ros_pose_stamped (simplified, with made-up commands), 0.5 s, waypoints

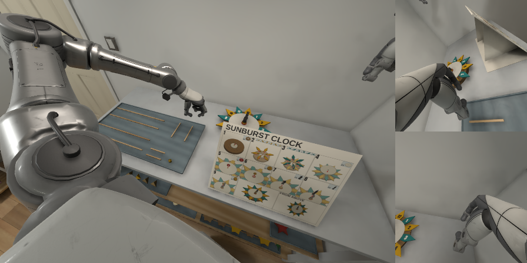R 759 -130 1264, 1 14 -99, 99 -10 0, 17, tips 16 28 122, 18 74 124, 7 47 80, -11 44 72. L 544 359 1005, 1 0 -100, -56 83 -1, 13, tips 16 -30 122, 18 -71 124, 6 -47 80, -11 -43 71. Base. Head 35 48. Camera 121 47 1484, 54 38 -75, 57 -82 0
right_pose: {position: {x: 0.7593, y: -0.1304, z: 1.2639}, orientation: {x: -0.741, y: -0.668, z: -0.052, w: 0.048}}
right_gripper: {position: 0.0166}
right_thumb: {thumb_x: 0.0159, thumb_y: 0.0276, thumb_z: 0.1224}
right_index: {index_x: 0.0176, index_y: 0.0739, index_z: 0.1236}
right_middle: {middle_x: 0.0065, middle_y: 0.0469, middle_z: 0.0802}
right_ring: {ring_x: -0.0108, ring_y: 0.0436, ring_z: 0.0716}
left_pose: {position: {x: 0.5444, y: 0.3594, z: 1.0054}, orientation: {x: -0.294, y: 0.956, z: -0.002, w: 0.007}}
left_gripper: {position: 0.0128}
left_thumb: {thumb_x: 0.0163, thumb_y: -0.0299, thumb_z: 0.1224}
left_index: {index_x: 0.0179, index_y: -0.0712, index_z: 0.1238}
left_middle: {middle_x: 0.0065, middle_y: -0.0466, middle_z: 0.0798}
left_ring: {ring_x: -0.0108, ring_y: -0.0432, ring_z: 0.0714}
base: {forward: 0.0000, left: 0.0000, turn_left: 0.000}
head: {pan: 0.611, tilt: 0.841}

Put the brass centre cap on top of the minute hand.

right_pose: {position: {x: 0.7595, y: -0.1305, z: 1.2638}, orientation: {x: -0.741, y: -0.667, z: -0.053, w: 0.049}}
right_gripper: {position: 0.0167}
right_thumb: {thumb_x: 0.0161, thumb_y: 0.0282, thumb_z: 0.1225}
right_index: {index_x: 0.0173, index_y: 0.0732, index_z: 0.1235}
right_middle: {middle_x: 0.0064, middle_y: 0.0474, middle_z: 0.0800}
right_ring: {ring_x: -0.0108, ring_y: 0.0435, ring_z: 0.0719}
left_pose: {position: {x: 0.3820, y: 0.3680, z: 0.9406}, orientation: {x: -0.053, y: 0.999, z: -0.001, w: -0.002}}
left_thumb: {thumb_x: 0.0166, thumb_y: -0.0298, thumb_z: 0.1223}
left_index: {index_x: 0.0178, index_y: -0.0712, index_z: 0.1238}
left_middle: {middle_x: 0.0064, middle_y: -0.0466, middle_z: 0.0799}
left_ring: {ring_x: -0.0108, ring_y: -0.0432, ring_z: 0.0715}
head: {pan: 0.613, tilt: 0.841}
